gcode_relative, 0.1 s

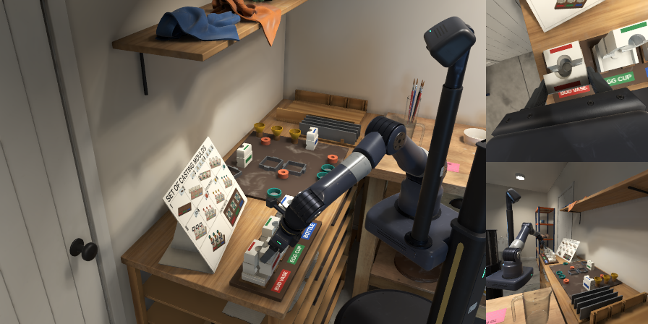R 103 653 128, 44 19 -88, 51 -86 6, 74. Base. Camera -743 1324 1050, 72 -49 -50, -57 -82 -1

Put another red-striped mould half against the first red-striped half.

G91 G1 X0.4 Y1.0 Z-1.8 A0.0 B0.0 C0.0 S63.9
